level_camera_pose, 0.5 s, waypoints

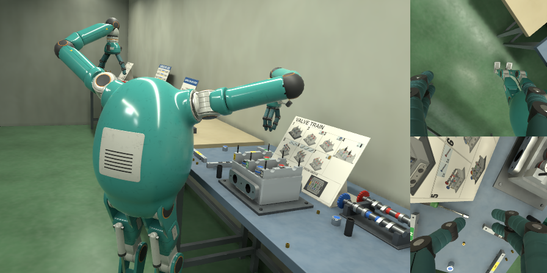R 328 320 1553, -2 100 -6, -61 -6 -79, 38, tips 0 -28 146, 12 27 147, -12 27 147. L -486 144 1883, 0 100 0, 93 0 -36, 126, tips 0 75 145, 12 -74 147, -12 -74 147. Base. Camera 1400, 2 24 97, 100 -7 0
R582580638498600494439494421038t500500500i500500500m500500500 L379536721500600500593500464126t500500500i500500500m500500500 B500500500

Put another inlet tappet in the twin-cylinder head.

R560595678499600497411498454039i500501500m500501500
